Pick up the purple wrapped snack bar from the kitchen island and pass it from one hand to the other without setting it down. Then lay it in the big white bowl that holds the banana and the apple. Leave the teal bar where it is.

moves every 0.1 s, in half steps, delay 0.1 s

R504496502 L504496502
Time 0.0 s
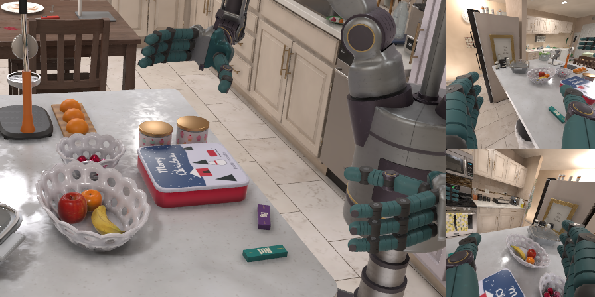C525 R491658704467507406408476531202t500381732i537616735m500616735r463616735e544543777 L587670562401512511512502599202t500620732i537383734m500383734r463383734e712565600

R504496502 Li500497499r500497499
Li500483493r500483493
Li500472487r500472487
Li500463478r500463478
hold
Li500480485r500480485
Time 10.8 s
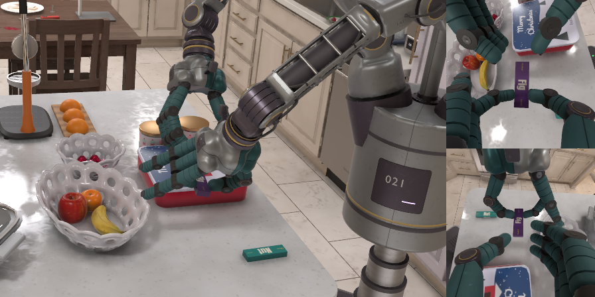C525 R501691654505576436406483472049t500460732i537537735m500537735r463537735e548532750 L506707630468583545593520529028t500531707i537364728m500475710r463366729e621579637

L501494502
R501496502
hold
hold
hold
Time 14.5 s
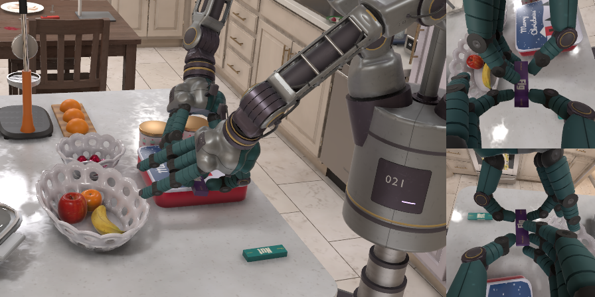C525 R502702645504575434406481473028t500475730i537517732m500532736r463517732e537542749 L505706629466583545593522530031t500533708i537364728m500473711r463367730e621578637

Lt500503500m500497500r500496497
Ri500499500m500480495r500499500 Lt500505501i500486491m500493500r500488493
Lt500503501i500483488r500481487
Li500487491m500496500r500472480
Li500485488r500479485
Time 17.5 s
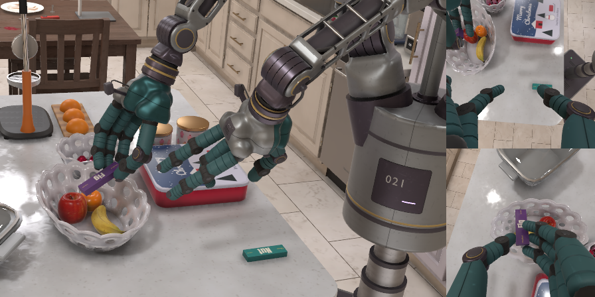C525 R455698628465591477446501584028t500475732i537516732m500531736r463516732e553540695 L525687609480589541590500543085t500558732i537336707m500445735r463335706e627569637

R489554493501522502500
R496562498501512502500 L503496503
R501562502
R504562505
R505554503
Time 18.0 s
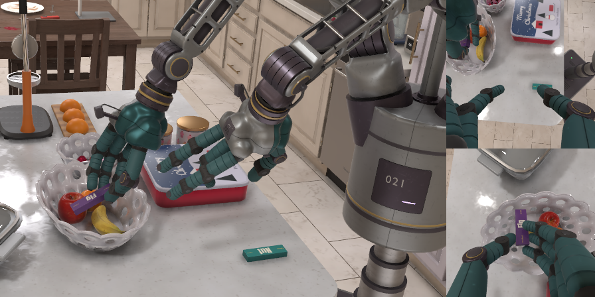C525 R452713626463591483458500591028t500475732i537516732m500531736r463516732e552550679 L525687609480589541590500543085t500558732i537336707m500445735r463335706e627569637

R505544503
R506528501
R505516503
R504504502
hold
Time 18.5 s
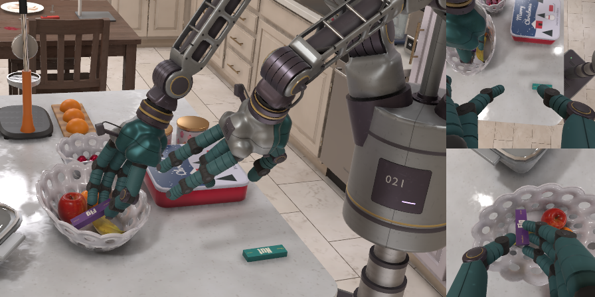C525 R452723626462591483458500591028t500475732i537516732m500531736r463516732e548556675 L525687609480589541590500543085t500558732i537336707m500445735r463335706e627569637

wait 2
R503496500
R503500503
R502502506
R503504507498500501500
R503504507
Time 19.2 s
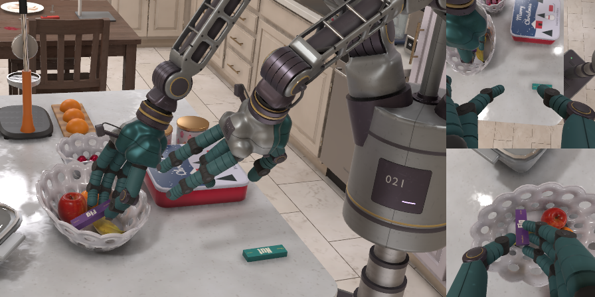C525 R452724627462591483458500591028t500475732i537516732m500531736r463516732e548557676 L525687609480589541590500543085t500558732i537336707m500445735r463335706e627569637

R503504507
R501504507
R501504507
R502506509
R504506505
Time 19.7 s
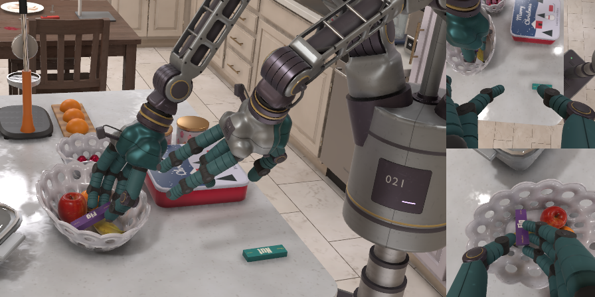C525 R452726628462591482458500591028t500475732i537516732m500531736r463516732e546558676 L525687609480589541590500543085t500558732i537336707m500445735r463335706e627569637

R504506502t500508497i500501500m500480493
R503506500
R503506500
R504506502
R503506503500502503500t500511496i500499500m500480493
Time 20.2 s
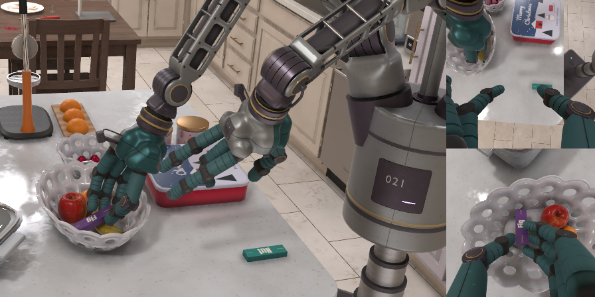C525 R452729629462591482458500591028t500474732i537517732m500530736r463516732e545559676 L525687609480589541590500543085t500558732i537336707m500445735r463335706e627569637

R503508503t500512496r500499500
R503508500500500500500
R503506500i500499500
R504494502500500500500t500511496
Rm500482494
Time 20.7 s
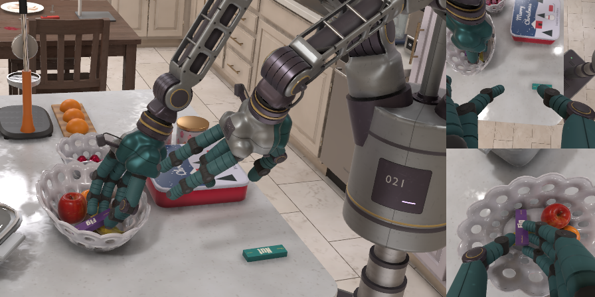C525 R452731629461590482458500591028t500474732i537516732m500530736r463516732e544561675 L525687609480589541590500543085t500558732i537336707m500445735r463335706e627569637

Rm500481493
hold
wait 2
Rt500507498m500487496
Rt500502499m500497499
Rt500499500i500501500m500501500r500501500
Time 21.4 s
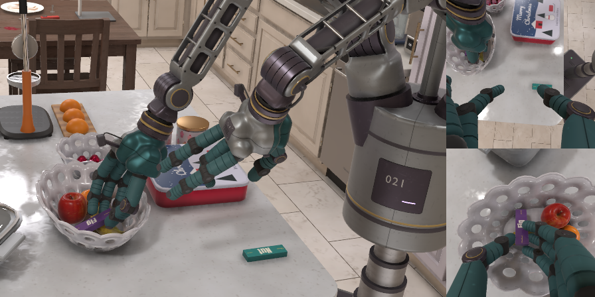C525 R452731629461590482459500591028t500474732i537516732m500530736r463515732e545561675 L525687609480589541590500543085t500558732i537336707m500445735r463335706e627569637

Rt500498500i500502500m500501500r500502500
Rt500498500i500503500m500501500r500503500
Rt500498500i500503500m500502500r500503500
Rt500493500i500511501m500506499r500511501
Rt500492500i500513502m500506499r500513502
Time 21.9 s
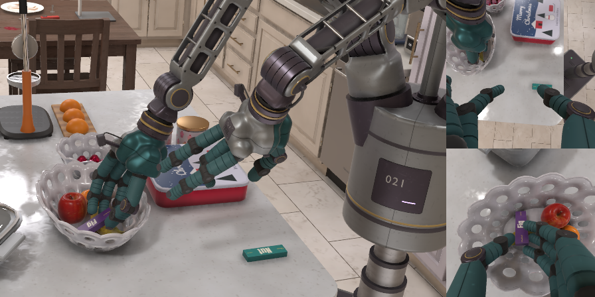C525 R452731629461590482459500591034t500471732i537518732m500533736r463518732e545561675 L525687609480589541590500543085t500558732i537336707m500445735r463335706e627569637

Rt500494500i500512502m500502499r500512502
Rm500498500r500508502
Rt500497500i500506501m500499500r500506501
R504490502m500499500
R505482503r500503500
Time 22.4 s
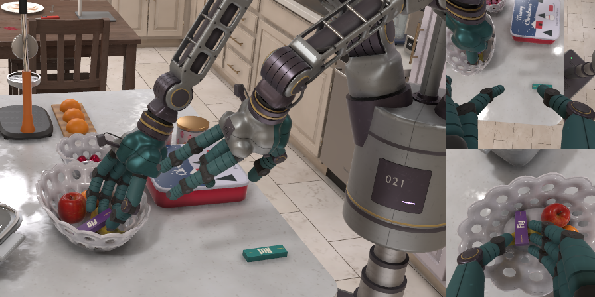C525 R452731629461590482459500591044t500464732i537532734m500536735r463533734e545561675 L525687609480589541590500543085t500558732i537336707m500445735r463335706e627569637

R508470504
R512458506
R518446506
R519434510t500497500i500504500m500503500r500503500
R525426515t500491500i500510500m500509500r500509500
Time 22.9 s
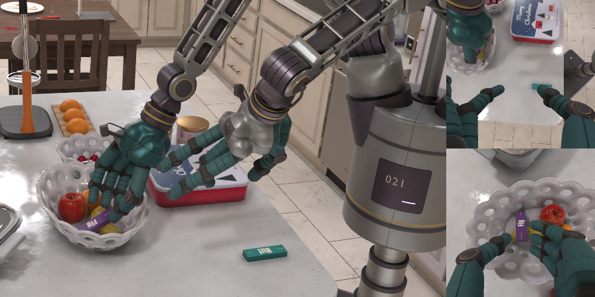C525 R454723630461590482459500591046t500462732i537535734m500536735r463536735e548555677 L525687609481589541590500543085t500558732i537336707m500445735r463335706e627569637

R528420519t500486500i500514500m500514500r500514500
R535416521t500483500i500517500m500516500r500517500
R535418521i500512500r500512500
R531428519
R525442518
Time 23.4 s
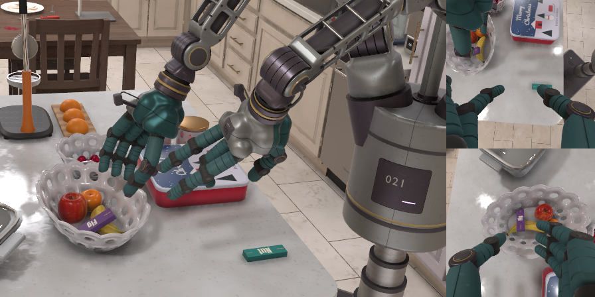C525 R461704634461590481458501591079t500445732i537553735m500553735r463553735e560540685 L525687609481589541590500543085t500558732i537336707m500445735r463335706e626570637

R517460512
R511474507
R507488502
R504494502
hold
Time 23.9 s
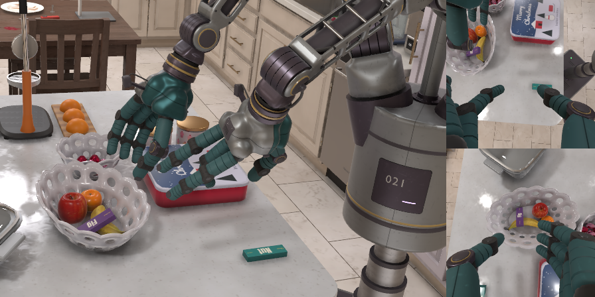C525 R465695637461590482459501591084t500443732i537555734m500555735r463555735e566534689 L525687609481589541590500543085t500558732i537336707m500445735r463335706e626570637

hold
hold
hold
hold
hold
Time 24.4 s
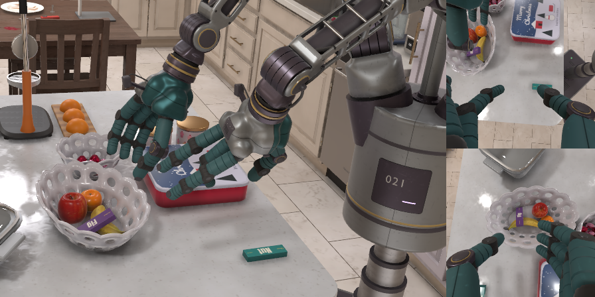C525 R465695637461590482459500591084t500443732i537555734m500555735r463555735e566534688 L525687609480589541590500543085t500558732i537336707m500445735r463335706e626569637

hold
hold
hold
hold
hold
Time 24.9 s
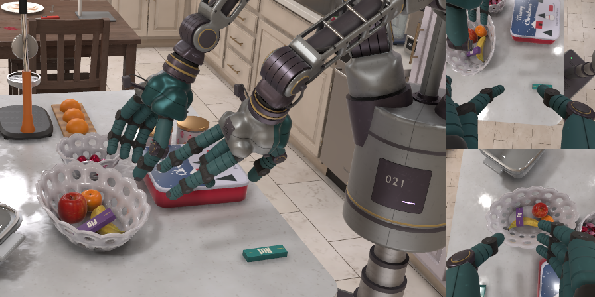C525 R464695637461590482459500591084t500443732i537555734m500555735r463555735e566534688 L525687609480589541590500543085t500558732i537336707m500445735r463335706e626569637

done
